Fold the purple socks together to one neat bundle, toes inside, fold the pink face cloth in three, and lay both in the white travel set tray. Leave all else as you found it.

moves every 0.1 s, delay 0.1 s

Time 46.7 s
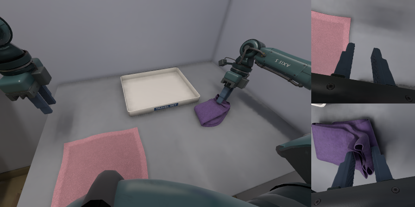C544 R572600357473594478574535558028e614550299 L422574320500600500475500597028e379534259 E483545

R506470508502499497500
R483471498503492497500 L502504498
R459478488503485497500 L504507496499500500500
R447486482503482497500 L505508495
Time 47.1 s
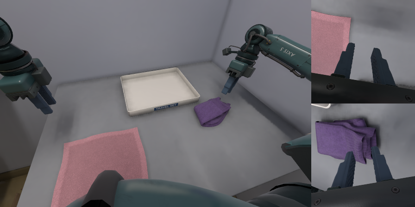C544 R569588358479596481570529566028e611548302 L422576319500600500475500597028e379534259 E483545

R444490480503481498500e484499517 L506508495
R443492479503481498500 L506509496499500500500
R442492479503481498500 L505509496
R442495479503482499500 L505510496499500499500
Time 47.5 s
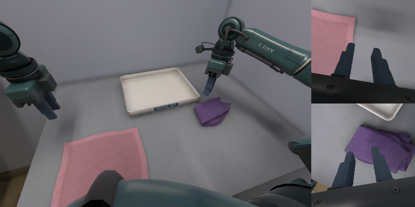C544 R544584349489598481549522584028e602548311 L425579317500600499475501597028e379536260 E483545

R442498479504482499500e466496524 L504511496
R442502479504482499500e464493523 L504511497499499500500
R442506479503482500500e458499522 L503511497
R442508479503483500500e456496520 L503512498499500500500
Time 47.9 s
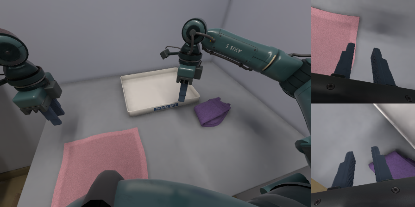C544 R515584338497599485521516597028e586547322 L427585316501600497474503596028e379538260 E483545

R442508479504483500500e454495517 L503512498
R442507479504483500500e450498514 L503512498
R443509479504483501500 L503513497499500499500
R447513480504483501500 L504516497
